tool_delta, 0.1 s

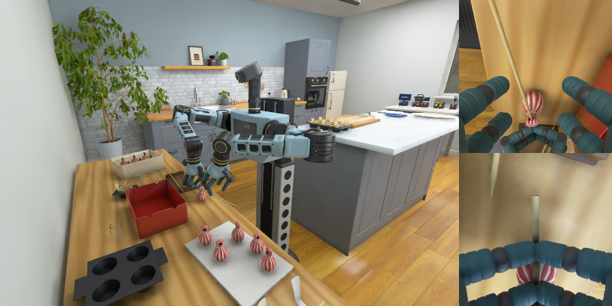R -168 490 935, 1 100 -1, 70 0 71, 0, tips 19 -5 109, 19 6 109, -19 6 109, -19 -5 108. L -69 416 800, -21 93 29, -81 0 -59, 44, tips 19 30 130, 19 -30 131, -19 -30 131, -19 29 131. Base. Camera 540, -1 32 95, 100 2 0

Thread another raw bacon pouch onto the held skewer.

R500500498t500509492i500486487m500486488r500514485 L572506474504506510500t500500500i500500500m500500500r500501500 B500500500
